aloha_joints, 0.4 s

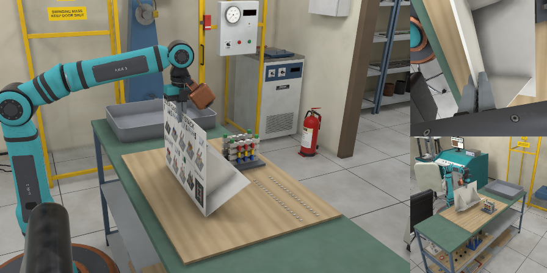R joints -34 -6 85 0 100 76, 490 284 296, 0 0 -100, 68 73 0, 3. Base. Camera 1065 -829 758, -37 84 -39, 92 40 1
[-0.585, -0.107, 1.492, 0.001, 1.754, 1.334, 0.03, 0.000, 0.000, 0.000]

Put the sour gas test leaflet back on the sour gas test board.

[-0.585, -0.112, 1.517, 0.001, 1.732, 1.334, 0.00, 0.000, 0.000, 0.000]
